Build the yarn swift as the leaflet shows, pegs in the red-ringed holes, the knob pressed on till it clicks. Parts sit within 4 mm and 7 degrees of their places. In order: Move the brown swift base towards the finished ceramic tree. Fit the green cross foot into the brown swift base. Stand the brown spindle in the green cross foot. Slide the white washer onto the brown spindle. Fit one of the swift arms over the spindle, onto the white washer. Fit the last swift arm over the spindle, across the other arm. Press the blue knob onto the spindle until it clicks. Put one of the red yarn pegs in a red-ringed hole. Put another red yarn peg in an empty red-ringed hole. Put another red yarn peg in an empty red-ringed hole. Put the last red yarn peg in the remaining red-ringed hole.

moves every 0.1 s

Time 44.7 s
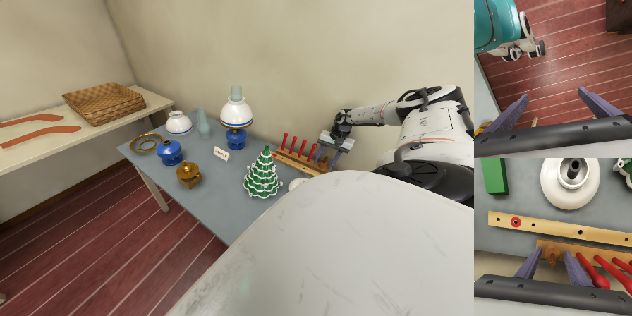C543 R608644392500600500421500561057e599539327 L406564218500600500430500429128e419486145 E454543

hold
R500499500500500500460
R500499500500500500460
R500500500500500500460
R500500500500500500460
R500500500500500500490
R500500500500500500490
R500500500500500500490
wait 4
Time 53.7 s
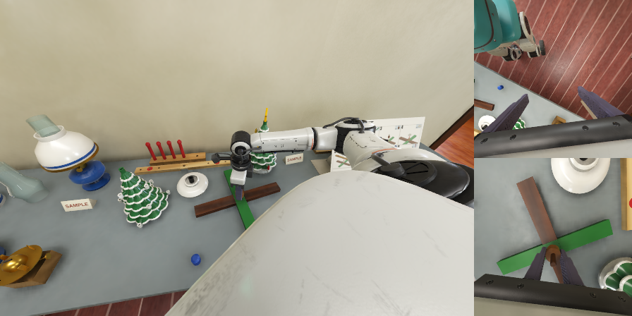C543 R503641348500600500519500598035e577562338 L406565218500600500430500429128e419486145 E454543

R500508500
R500508500
R500506500
hold
hold
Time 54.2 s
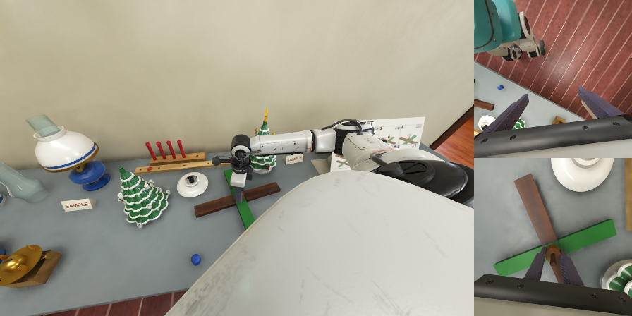C543 R503645348500600500519500598035e576563338 L406565218500600500430500429128e419486145 E454543

hold
R500500500500500500520
hold
hold
hold
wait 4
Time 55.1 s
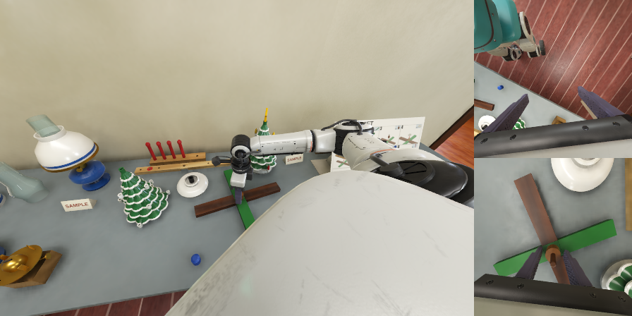C543 R503645348500600500519500598055e576563338 L406565218500600500430500429128e419486145 E454543

R503488499500503500500
R509477498500506500515
R525478496500510500500
R542487492500515500500
R551495491500517500500
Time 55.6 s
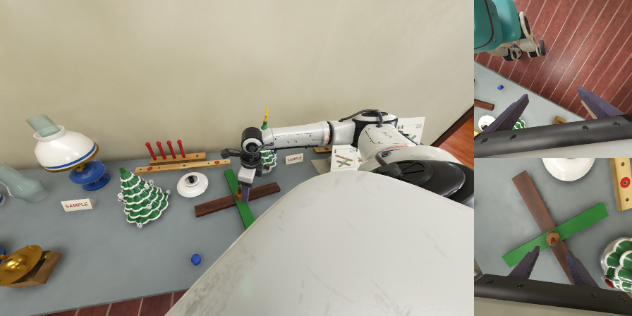C543 R513637346500600501534499594070e587553335 L406565218500600500430500429128e419486145 E454543

R553500490499517500500
R553502490499517500500
R553503491500518500500
R553503490499518499500
R553502490499517499500e514458476
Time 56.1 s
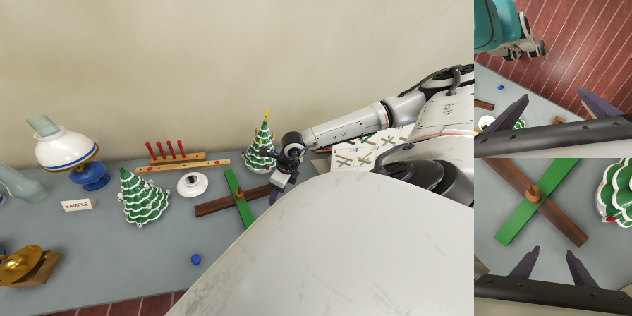C543 R542638340500600500563500578070e601526324 L406565218500600500430500429128e419486145 E454543

R553502491500517500500
R553503491500517500500
R553503491500517500500
R553503491500517500500
R553502490500517500500
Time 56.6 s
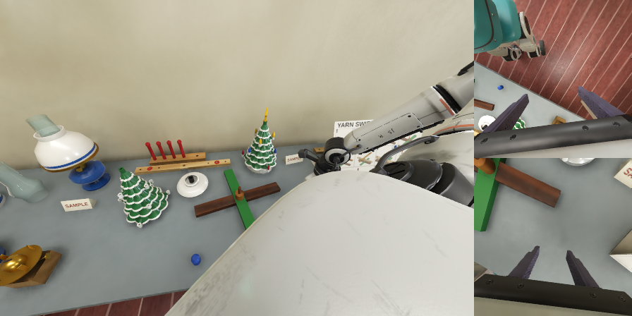C543 R571639335499600501585500553070e604508312 L406564218500600500430500429128e419486145 E454543

R553502491499517499500
R553502491499517499500
R553503491500517500500e507495484
R553503491500517500500e513501478
R552502491500517499500e515505475
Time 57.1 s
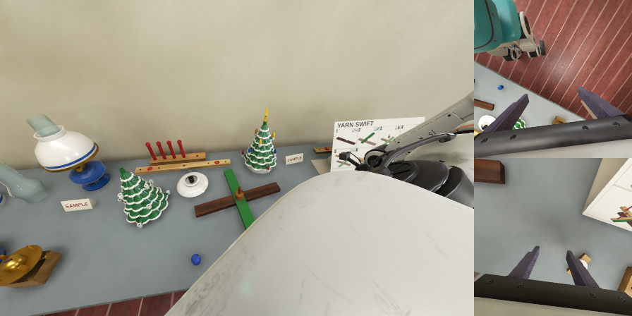C543 R600640330499600500597501523070e607503303 L406564218500600500430500429128e419486145 E454543

R549502491500516499500
R543502491500514500500
R534502494500511500500
R524501496499508499500
R512500498499504499500
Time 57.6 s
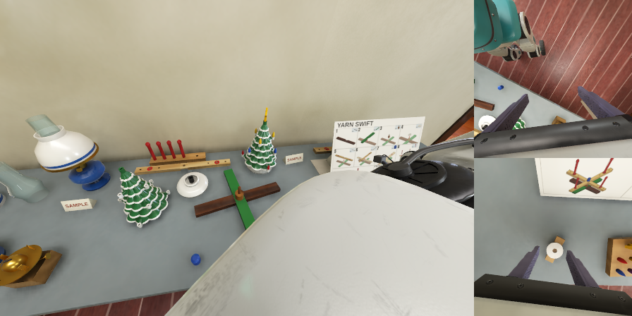C543 R620641326499600501600501500070e614507291 L406564218500600500430500429128e419486145 E454543

hold
R500500499
hold
R500500500
hold
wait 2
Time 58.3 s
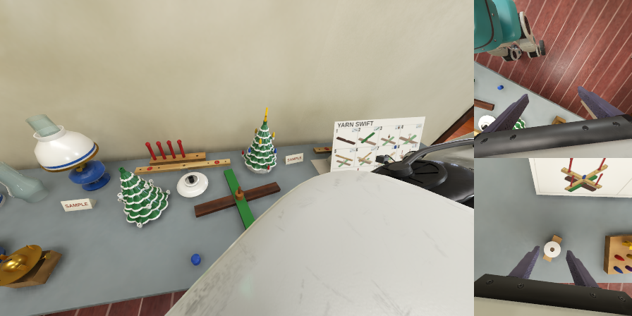C543 R622641326500600500600500498070e614507291 L406564218500600500430500429128e419486145 E454543

R499510500
R498520500
R499522500
R500517500
R500509500
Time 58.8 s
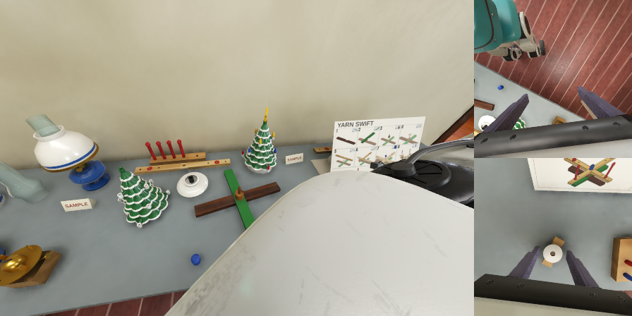C543 R621649326500600500600500498070e615513296 L406564218500600500430500429128e419486145 E454543

hold
hold
R500500499500500500460
R500500500500500500460
R500500500500500500460
hold
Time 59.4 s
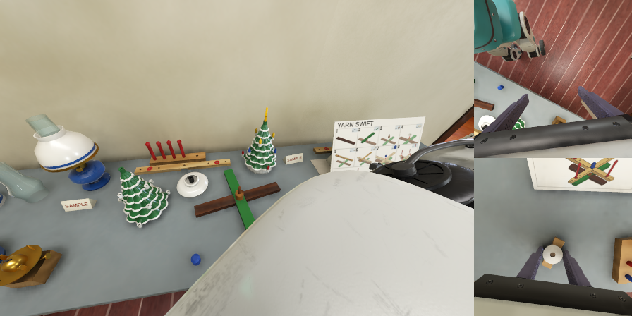C543 R622650326500600500600500498045e615514297 L406564218500600500430500429128e419486145 E454543

R500500500500500500460
R500500500500500500490
R500500500500500500490
R500500500500500500490
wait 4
R497487500
R491474502
R478467505500501500500e490472494
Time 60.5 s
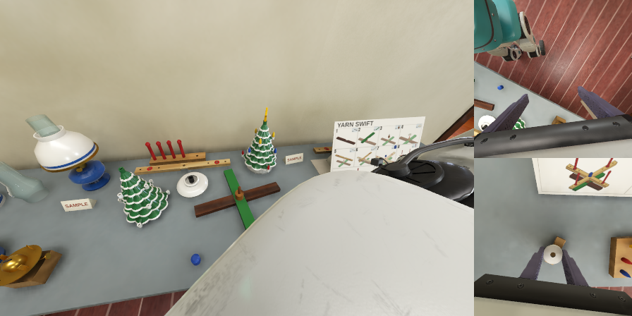C543 R619643326500600500600500498045e613509295 L406564218500600500430500429128e419486145 E454543

R465467508
R457469510500501500500
R454472510500501501500
R456476510500502501500
R461479509e486484504
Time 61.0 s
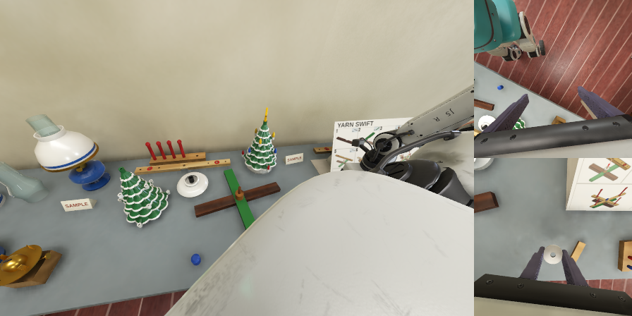C543 R598628331501600500600499496045e603493299 L406564218500600500430500429128e419486145 E454543

R470484507
R480489505
R489495502
hold
R500500500
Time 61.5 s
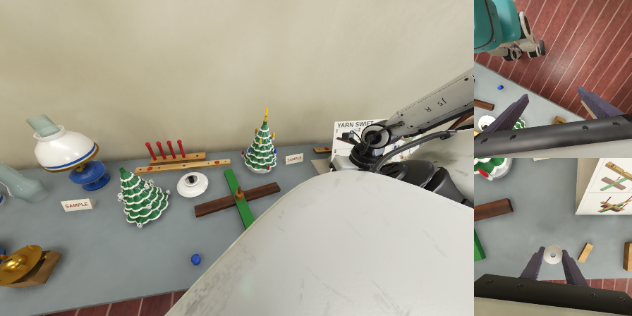C543 R589623333500600500600500495045e599489299 L406565218500600500430500429128e419486145 E454543

hold
B500500501
B500500505
B500500514
B500500525
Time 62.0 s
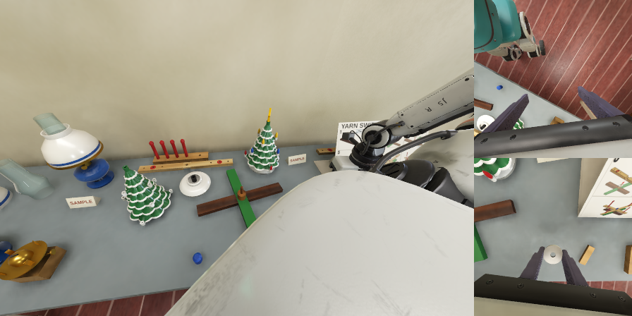C543 R589623333500600500600500495045e600490298 L406564218500600500430500429128e418486146 E454543

L500500499 B500500535
R499500500 B500500543
B500500552
B500500559
R499500501 B500500566
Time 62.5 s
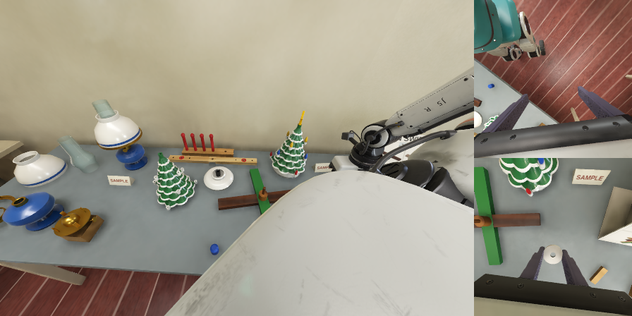C543 R588623333500600500600500495045e601490297 L406564218500600500430500429128e417486147 E454543

L500500499 B500500571
B500500575
B500500578
B500500580
B500500580
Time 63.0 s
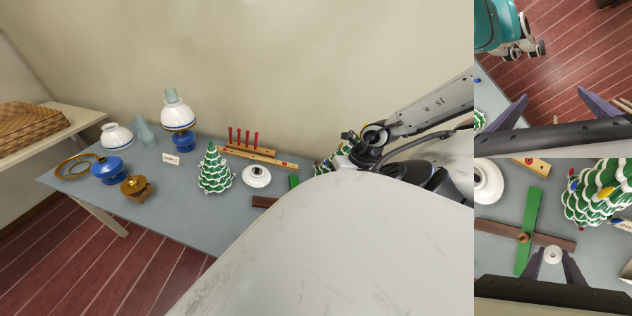C543 R588623334500600500600500495045e602490297 L406564218500600500430500429128e417486147 E454543

B500500579
B500500576
B500500572
B500500567
B500500561
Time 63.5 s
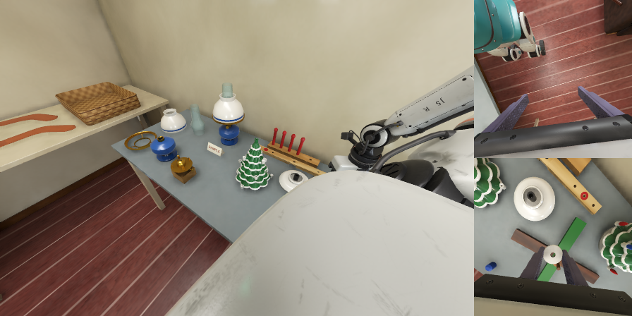C543 R588623334500600500600500495045e601490298 L406564218500600500430500429128e418486147 E454543

B500500554
B500500546
R501500499 B500500537
L500500501 B500500528
B500500518
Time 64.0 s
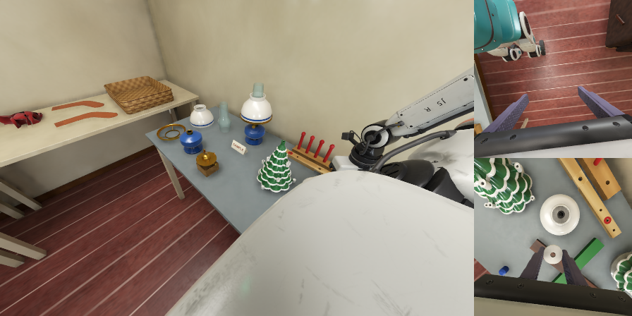C543 R589623333500600500600500495045e600490299 L406564218500600500430500429128e419486146 E454543

R501500500 L500500501
B494500501
B483500499
B470500500
B458500500
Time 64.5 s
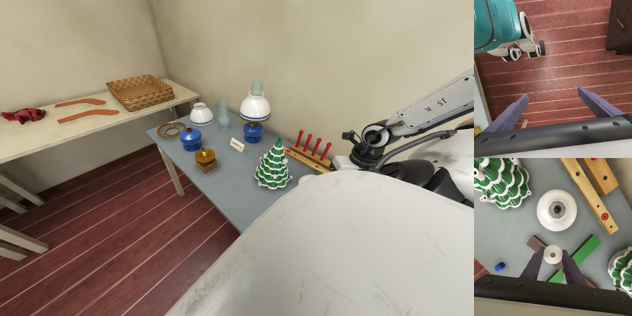C543 R589623333500600500600500495045e598490301 L406565218500600500430500429128e418486147 E454543

B448500500
B442500500
B438500500
B437500500
B439500500
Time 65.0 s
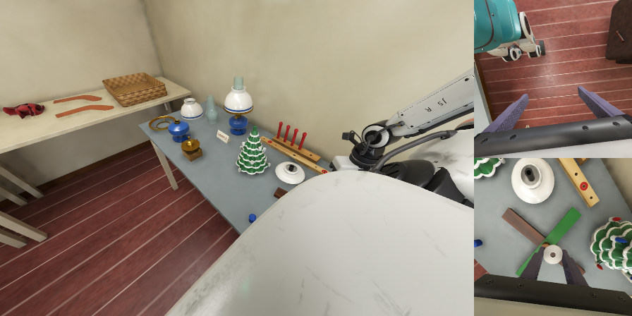C543 R589623333500600500600500495045e597490302 L406564218500600500430500429128e417486148 E454543

B444500500
B452500500
B462500500
B473500500
B485500500
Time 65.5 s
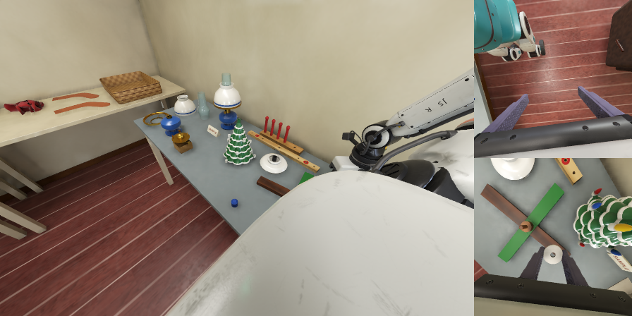C543 R589623333500600501600500495045e599490300 L406564218500600500430500429128e418486146 E454543

hold
hold
hold
hold
hold
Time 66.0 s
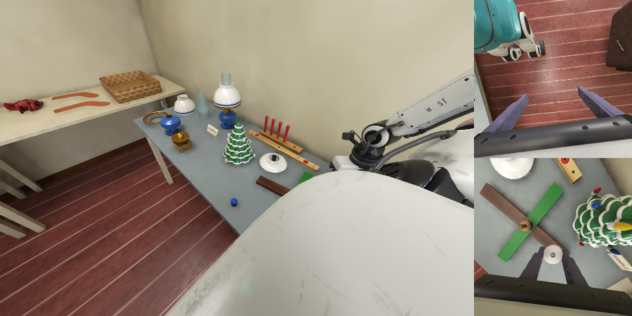C543 R589623333500600500600500495045e599490299 L406564218500600500430500429128e419486145 E454543

hold
hold
R488497503
R475495506500501500500
R462493508500502500500
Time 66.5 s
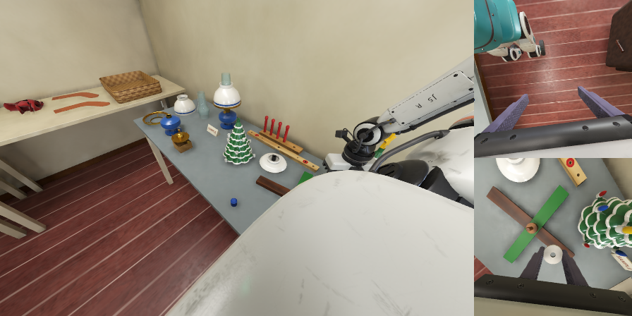C543 R583622335500600500600500495045e597488302 L406564218500600500430500429128e419486145 E454543

R455494510500502500500
R457502509500502500500
R465511507500502501500
R480516505
R493516502500501501500
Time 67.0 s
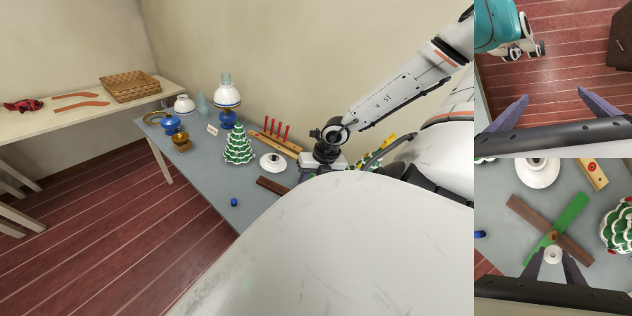C543 R564626339500600500600500492045e589490315 L406564218500600500430500429128e419486145 E454543

R499510501
R500503500
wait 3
R500500500
hold
hold
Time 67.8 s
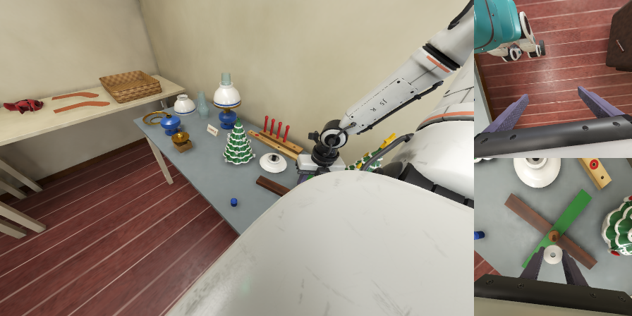C543 R564627339500600500600500491045e589492317 L406564218500600500430500429128e419486145 E454543

hold
R501502510
R501503519
R501505521
R501506517
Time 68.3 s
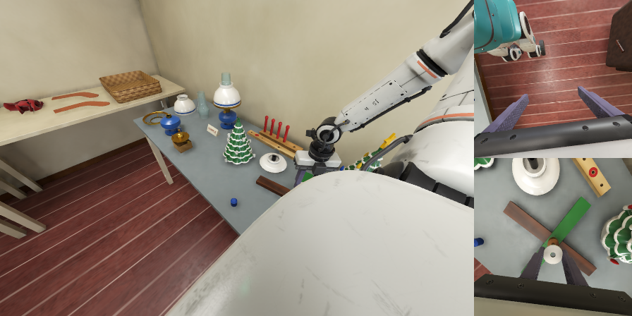C543 R565629346500600499600500491045e591496318 L406564218500600500430500429128e419486145 E454543

R500506509
R500506503
R500505501501500500500
R501504500
R500503500
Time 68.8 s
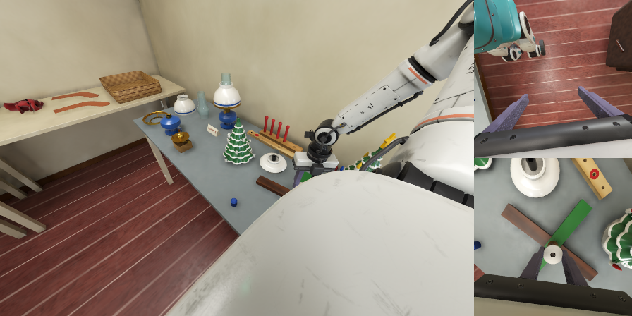C543 R565632347500600500600500491045e591499321 L406564218500600500430500429128e419486145 E454543

R500503500
hold
hold
hold
R500506500
R500512500
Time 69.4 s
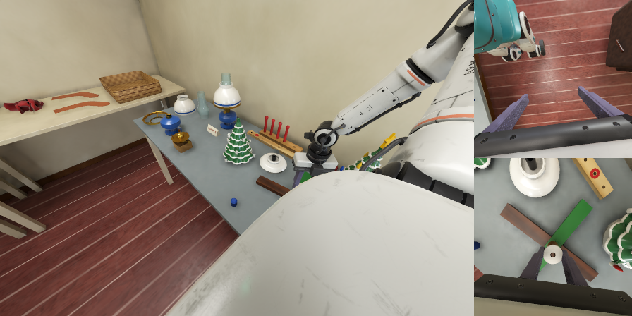C543 R565633348500600500600500491045e591500322 L406564218500600500430500429128e419486145 E454543

R500515500
R500515500
R500514500
R500511500
R500506500
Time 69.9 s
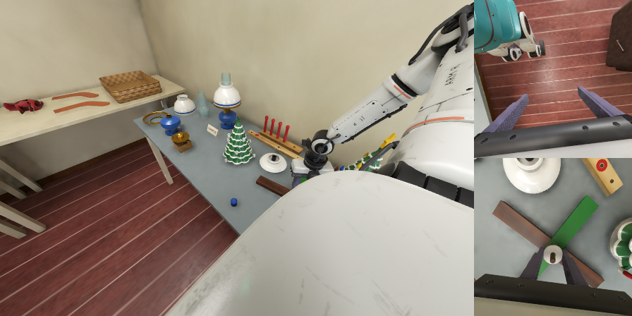C543 R565641347500600500600500491045e591507325 L406564218500600500430500429128e419486145 E454543

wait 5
R499501501
hold
hold
hold
R500501500500500500520
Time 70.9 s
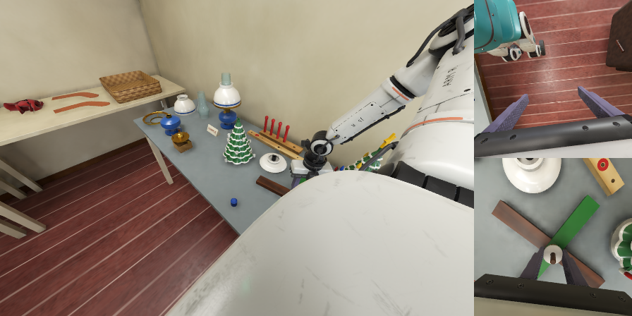C543 R564641348500600500600500491045e591507326 L406564218500600500430500429128e419486145 E454543

hold
hold
hold
hold
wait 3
R502487501500497500495
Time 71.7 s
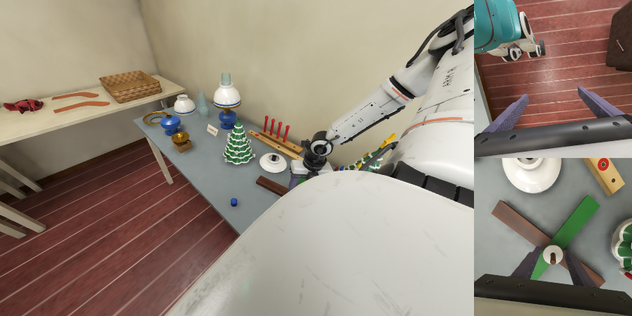C543 R565641347500600500600500492065e591507326 L406564218500600500430500429128e419486145 E454543

R503473503500494500500
R507463507500491500500
R513458512500488500500
R518456517499487500500
R522458521499488500500
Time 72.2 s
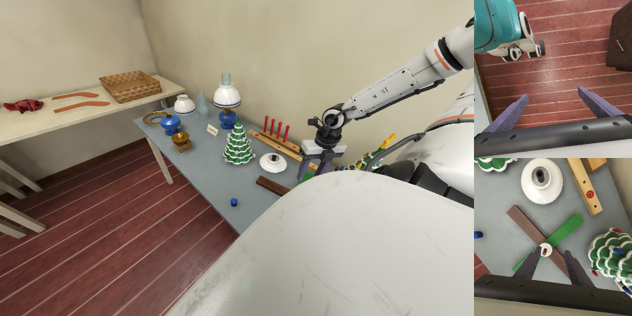C543 R571619354500600500599500511060e594495314 L406564218500600500430500429128e419486145 E454543

R523460523499488500500
R524461524500487500500
R524461525500487500500
R524461524500487499500
R523460524500487499500
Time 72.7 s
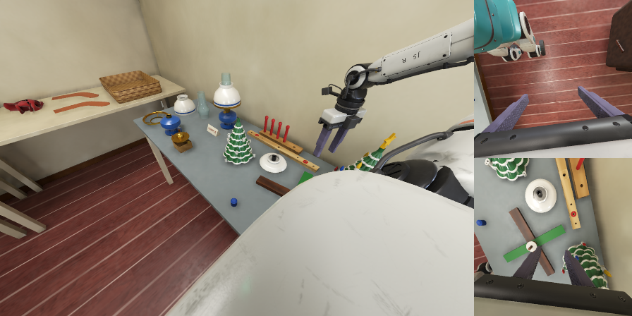C543 R583600366499600500595500532060e600493304 L406564218500600500430500429128e419486145 E454543

R522459523500487499500
R520458523500487500500
R521459523500488500500
R521459523500488500500
R520459523500487499500
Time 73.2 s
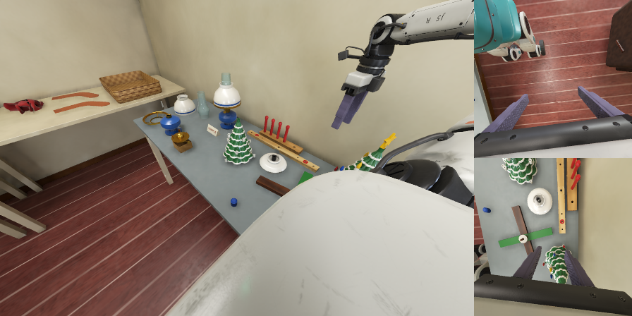C543 R596574379499600500583501555060e601496305 L406564218500600500430500429128e419486145 E454543

R518462521500488499500
R516467518500490500500
R513475514500493500500
R509483510500495499500
R504492505
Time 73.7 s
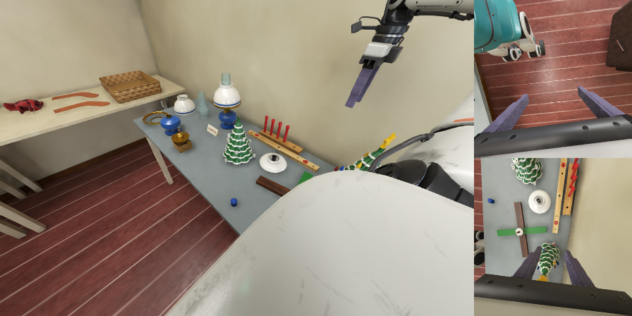C543 R603560387500600500574500567060e598498312 L406564218500600500430500429128e419486145 E454543

R501498502
hold
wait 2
B497500500
B490500500
R501500499 B482500500
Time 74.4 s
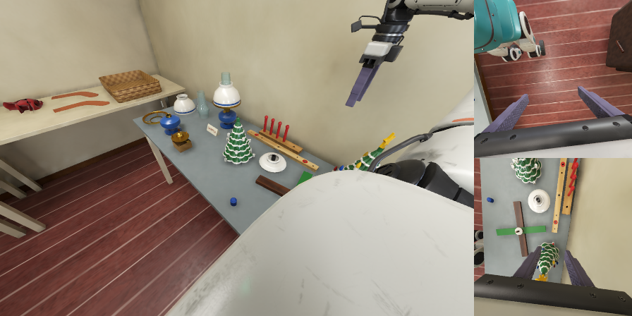C543 R603560387500600500574500567060e598498312 L406565218500600500430500429128e420486145 E454543

B474500500
B467500500
B461500500
B455500500
B450500500
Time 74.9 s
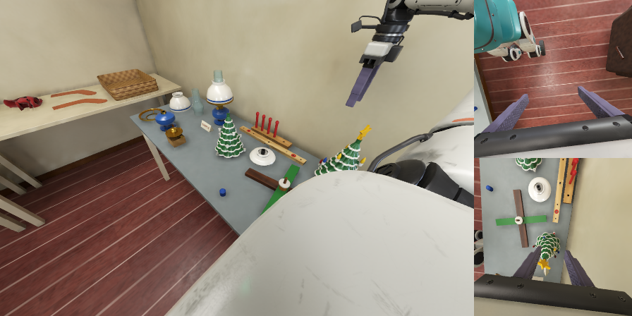C543 R603560387500600500574500567060e598498312 L406565218500600500430500429128e419486145 E454543

B445500500
B440500500
B436500500
B433500499
B431500499
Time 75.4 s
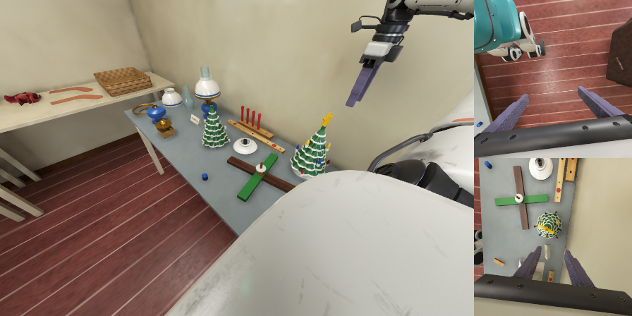C543 R603560387500600500574500567060e597498313 L406564218500600500430500429128e419486145 E454543

B429500500
B429500500
B429500500
B430500500
B431500500
